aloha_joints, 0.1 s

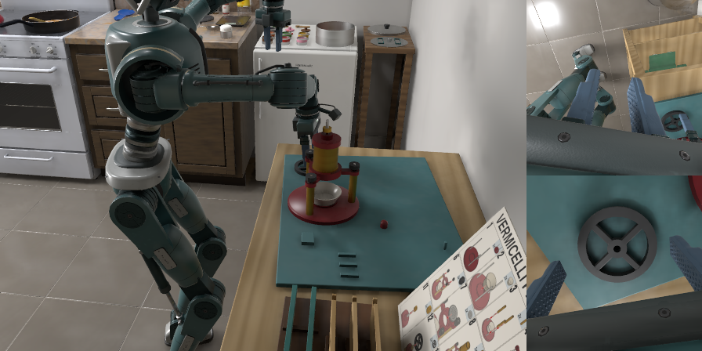R joints 94 15 -110 94 -94 72 -81, 454 -25 914, 10 -4 -99, -33 -95 0, 110. L joints 119 73 -96 115 -73 106 -82, 367 337 1134, 0 0 -100, 82 -58 0, 31. Torso joints 429. Base. Camera 249 -1336 1608, 4 86 -50, 100 -5 -1
[2.080, 1.282, -1.684, 2.007, -1.275, 1.844, -1.426, 0.28, 1.642, 0.258, -1.923, 1.639, -1.633, 1.252, -1.413, 1.00, 0.429, 0.000, 0.000, 0.000]

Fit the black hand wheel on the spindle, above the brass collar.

[2.080, 1.282, -1.684, 2.006, -1.275, 1.844, -1.426, 0.28, 1.622, 0.259, -1.937, 1.635, -1.654, 1.233, -1.418, 1.00, 0.429, 0.000, 0.000, 0.000]
